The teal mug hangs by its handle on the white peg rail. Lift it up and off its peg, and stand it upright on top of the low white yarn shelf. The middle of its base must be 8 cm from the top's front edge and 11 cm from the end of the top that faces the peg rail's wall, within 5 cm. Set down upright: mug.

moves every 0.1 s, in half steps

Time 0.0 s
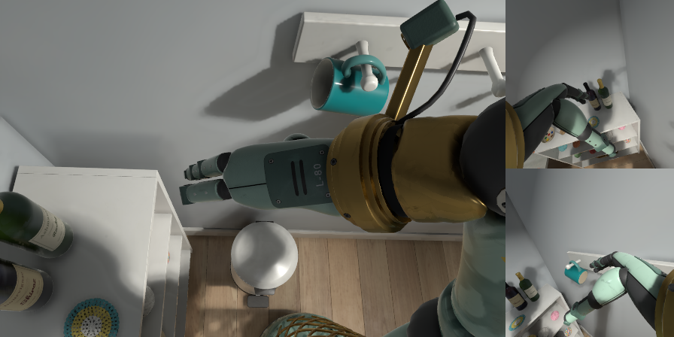C567 R603586302416549477471495596081t513490603i518589604m503590605e666603252 L504574281491592537597500523081t513510603i518411604m503411605e545582245

R498500496 L498502496
Lt500501500i500498500
Lt500507497i500492496m500495498
Lt500513493i500486493m500489494
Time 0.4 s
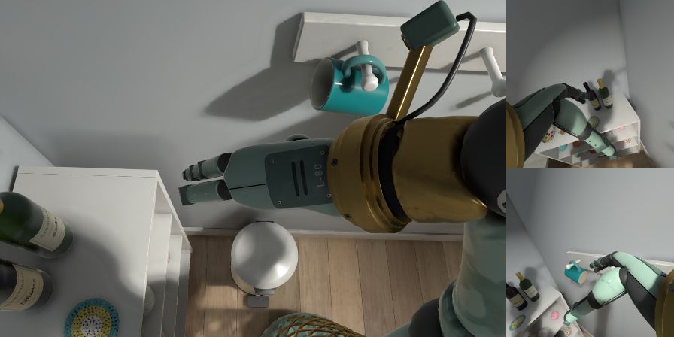C567 R603586302416549477471495596081t513490603i518589604m503590605e666603252 L504574281491592537597500523081t513514602i518408603m503408604e545582245

Lt499516490i500482488m500483489
Lt499514489i500486490
Li500491492m500491493
Li500495494m500494495
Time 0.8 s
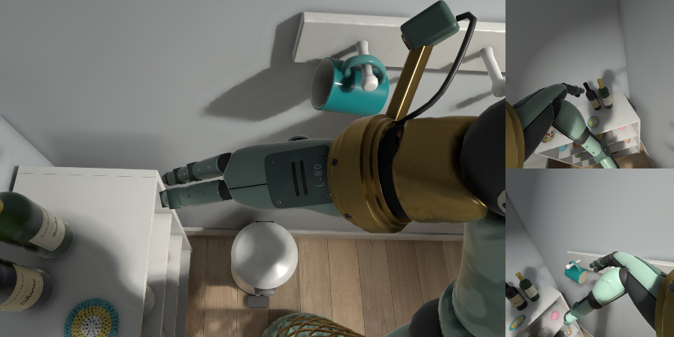C567 R603586302416549477471495596081t513490603i518589604m503590605e666603252 L504574281491592537597500523081t512530591i518393594m503392593e545582245

Lt500502498i500495494
Lt501501499i500496495m500498498
Li500499498
L494504501499502497500
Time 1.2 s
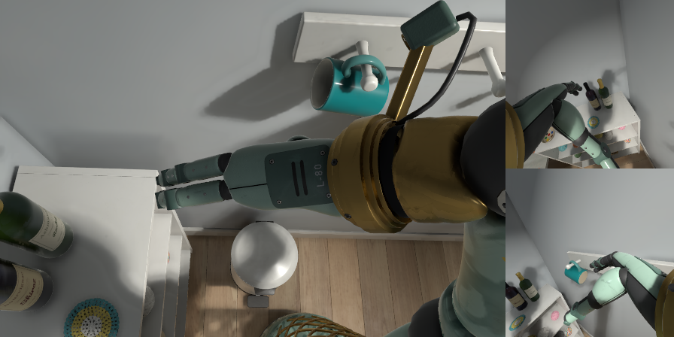C567 R603586302416549477471495596081t513490603i518589604m503590605e666603252 L504574281492592537597500522081t513531589i518389590m503389591e545582245

L493520515497512491500
L491546537494528477500
L494572561492546461500
L503596576493560448500e469502525
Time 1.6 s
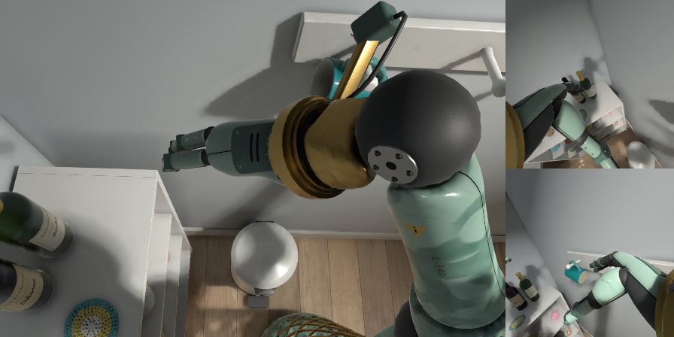C567 R603586302416549477471495596081t513490603i518589604m503590605e666603252 L504586291521593530598478497081t513531589i518390590m503389591e542582247

L517612585502570435500e465506532
L535616587514572423500e458508532
L550610582525564416500e452510534
L556596572537550412500e451512532
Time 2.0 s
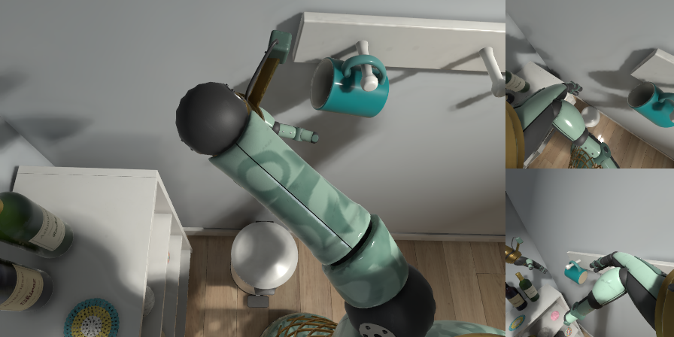C567 R603586302416549477471496596081t513490603i518589604m503590605e666603252 L515610310580559513556435449081t513531589i518390590m503389591e533583253

R499500494 L554578561545530412500e449516531
L542564553546508418500e450520530
L527554543542488427500e454522527
L512550534532476440500e460522525
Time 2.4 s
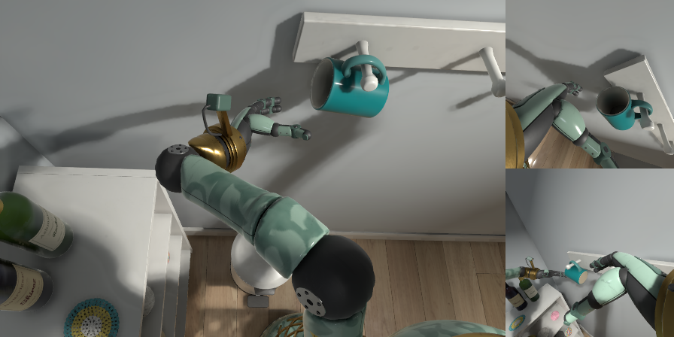C567 R602586302416549477471496596081t513490603i518589604m503590605e666603252 L524621321598498520514435425081t513531589i518390590m503389591e523587259

L502548523519470453500
L497542515511470464500
L496534507505476477500
L496520502500486488500
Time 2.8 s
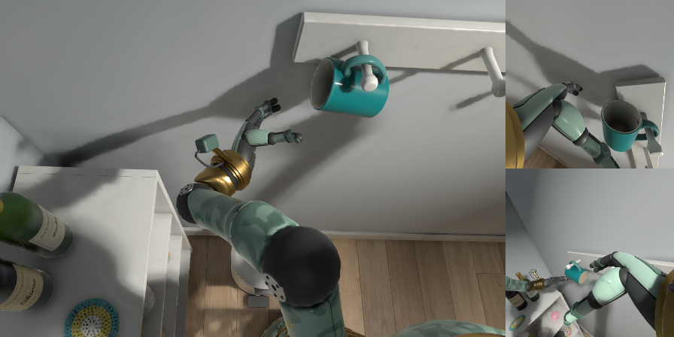C567 R602586302416549477471496596081t513490603i518589604m503590605e666603252 L523629326589473538514438423081t513531589i518390590m503389591e516590262

L498508499
hold
L502500497500500500500
hold
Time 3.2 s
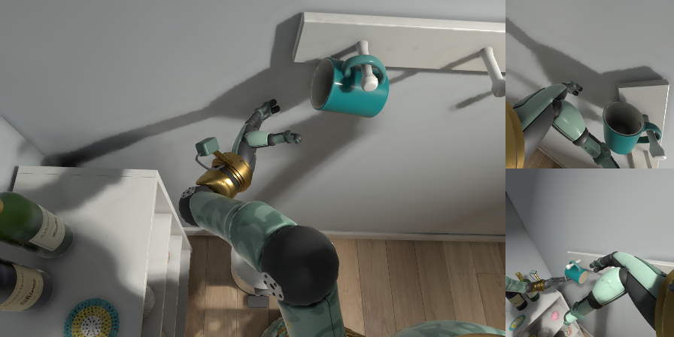C567 R602586302416549477471496596081t513490603i518589604m503590605e666603252 L523629326588472539514437423081t513531589i518390590m503389591e516590262

L501498498t500498502i500503503m500504503
L518492505t500491507i500512509m500512509
L540486512t500489508i500512509m500512509
L553484517t500490507i500506505m500508506
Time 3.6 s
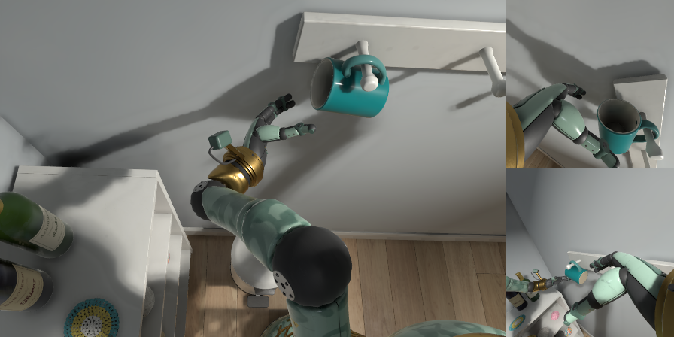C567 R602586302416549477471496596081t513490603i518589604m503590605e666603252 L528628328588472539514437423081t513523596i518401598m503400599e519589262

L559482519502498501500i500505503m500505503
L553482517t500497502i500502501m500501500
L542486515t500500499i500508503m500504501
L531490511t500507496i500501501m500501501e526502507
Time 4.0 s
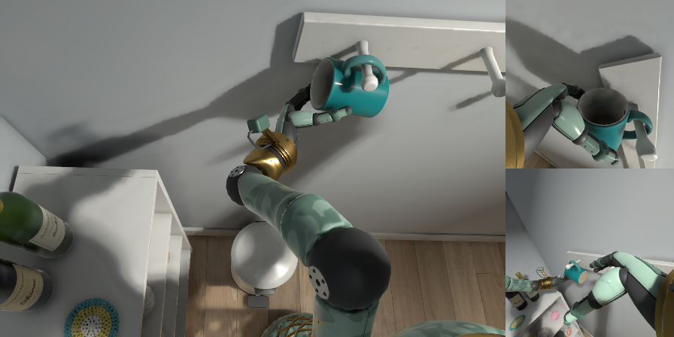C567 R603586302416549477471496596081t513490603i518589604m503590605e666603252 L539624333588473539515438423081t513519598i518406601m503404601e526587261

L520492506t500501500e522502507
L509496501t500491504i500504502m500502501
Lt500499501i500500499m500499500
L497500498t500497501i500501500m500501500
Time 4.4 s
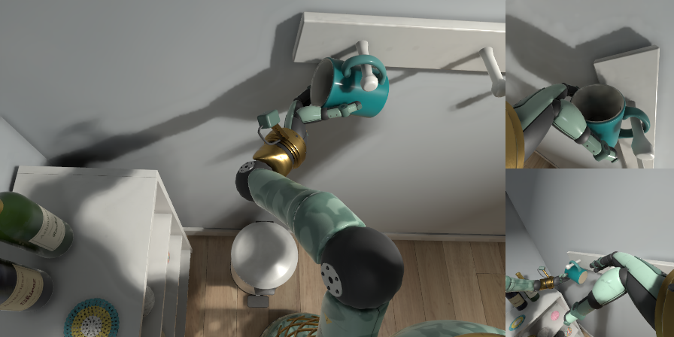C567 R603586302416549477471496596081t513490603i518589604m503590605e666603252 L542623333588473539515438423081t513517600i518407601m503404602e529587261

Lt500501500i500502502m500503502
Lt500491504i500509504m500512503
Lt500489505i500512504m500511503
Lt500488504m500510502
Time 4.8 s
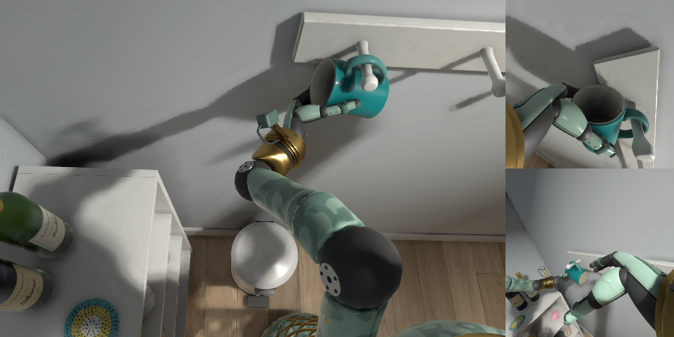C567 R603586302416549477471496596081t513490603i518589604m503590605e666603252 L541623334588473539515438423081t513510603i517415605m503415605e529587261

Lt500503499i500495499m500511501
Lm500506500
Lt500505498i500501500m500499500
Lt500486503i500515503m500503500
